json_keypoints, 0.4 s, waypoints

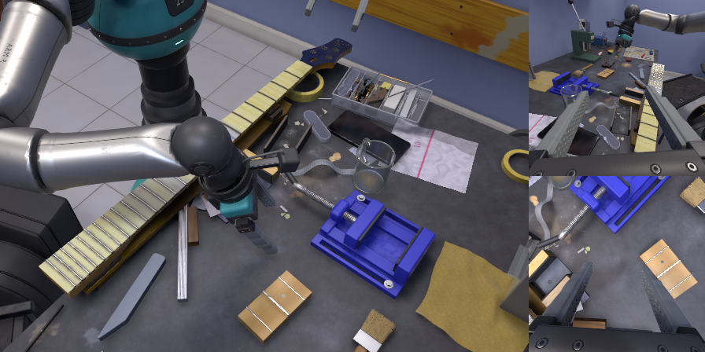R 429 -214 102, 19 32 -93, 60 -79 -15, 69. L 299 173 215, 29 -94 -17, -93 -31 18, 80. Camera 664 -551 719, -37 51 -77, 81 58 0
{"right": {"points": [406.4, -252.5, 213.3, 402.8, -178.9, 108.7, 456.0, -248.6, 95.4]}, "left": {"points": [265.1, 286.3, 235.1, 252.7, 157.4, 223.4, 345.9, 188.9, 205.7]}}

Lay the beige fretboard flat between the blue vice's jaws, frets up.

{"right": {"points": [439.2, -337.7, 195.9, 415.6, -259.0, 96.2, 500.2, -303.0, 87.5]}, "left": {"points": [265.1, 286.2, 235.1, 252.8, 157.4, 223.4, 346.0, 188.8, 205.6]}}
